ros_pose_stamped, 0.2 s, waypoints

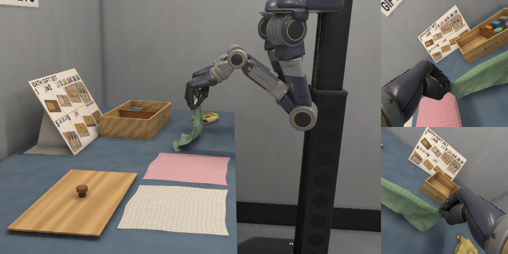R 389 -98 178, 21 9 -97, 98 1 21, 0, tips 13 43 122, 21 46 124, 2 47 125, -13 47 122, -28 49 109. L 387 126 178, 21 -8 -97, -98 0 -21, 0, tips 17 -35 123, 21 -48 125, 6 -45 124, -13 -47 122, -27 -49 109. Base. Camera 262 1563 475, 9 -96 -26, -100 -10 2
right_pose: {position: {x: 0.3887, y: -0.0975, z: 0.1777}, orientation: {x: 0.695, y: 0.710, z: 0.105, w: 0.045}}
right_gripper: {position: 0.0000}
right_thumb: {thumb_x: 0.0128, thumb_y: 0.0434, thumb_z: 0.1216}
right_index: {index_x: 0.0214, index_y: 0.0461, index_z: 0.1243}
right_middle: {middle_x: 0.0022, middle_y: 0.0471, middle_z: 0.1254}
right_ring: {ring_x: -0.0126, ring_y: 0.0468, ring_z: 0.1219}
right_little: {little_x: -0.0278, little_y: 0.0485, little_z: 0.1093}
left_pose: {position: {x: 0.3866, y: 0.1259, z: 0.1779}, orientation: {x: -0.701, y: 0.704, z: -0.105, w: 0.047}}
left_gripper: {position: 0.0000}
left_thumb: {thumb_x: 0.0168, thumb_y: -0.0353, thumb_z: 0.1232}
left_index: {index_x: 0.0215, index_y: -0.0483, index_z: 0.1249}
left_middle: {middle_x: 0.0058, middle_y: -0.0446, middle_z: 0.1241}
left_ring: {ring_x: -0.0129, ring_y: -0.0469, ring_z: 0.1219}
left_little: {little_x: -0.0272, little_y: -0.0493, little_z: 0.1095}
base: {forward: 0.0000, left: 0.0000, turn_left: 0.000}

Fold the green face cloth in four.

right_pose: {position: {x: 0.3738, y: -0.0975, z: 0.1663}, orientation: {x: 0.700, y: 0.707, z: 0.095, w: 0.035}}
right_thumb: {thumb_x: 0.0196, thumb_y: 0.0696, thumb_z: 0.1075}
right_index: {index_x: 0.0182, index_y: 0.0281, index_z: 0.1149}
right_middle: {middle_x: 0.0053, middle_y: 0.0377, middle_z: 0.1199}
right_little: {little_x: -0.0278, little_y: 0.0485, little_z: 0.1094}
left_pose: {position: {x: 0.3720, y: 0.1250, z: 0.1665}, orientation: {x: -0.702, y: 0.705, z: -0.095, w: 0.037}}
left_gripper: {position: 0.0003}
left_thumb: {thumb_x: 0.0188, thumb_y: -0.0663, thumb_z: 0.1085}
left_index: {index_x: 0.0185, index_y: -0.0294, index_z: 0.1154}
left_middle: {middle_x: 0.0048, middle_y: -0.0368, middle_z: 0.1193}
left_ring: {ring_x: -0.0128, ring_y: -0.0475, ring_z: 0.1219}
left_little: {little_x: -0.0272, little_y: -0.0500, little_z: 0.1095}
base: {forward: 0.0000, left: -0.0002, turn_left: 0.000}
